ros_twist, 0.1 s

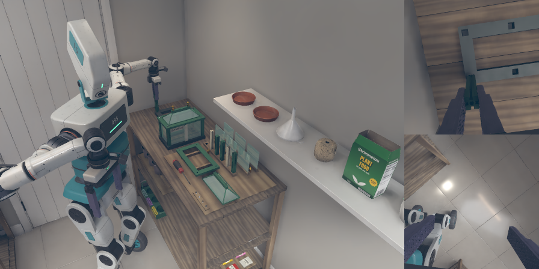R 320 -349 342, 0 0 -100, 0 -100 0, 128. L -45 770 140, 0 0 -100, 74 -67 0, 20. Base. Camera 888 -999 1159, -26 79 -56, 95 32 0

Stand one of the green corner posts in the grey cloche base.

right_twist: {linear: {x: 0.000, y: 0.000, z: 0.000}, angular: {x: 0.00, y: 0.00, z: 0.00}}
right_gripper: {position: 0.128}
left_twist: {linear: {x: -0.004, y: 0.002, z: -0.023}, angular: {x: 0.00, y: 0.00, z: 0.00}}
left_gripper: {position: 0.001}
cmd_vel: {linear: {x: 0.000, y: 0.000}, angular: {z: 0.00}}
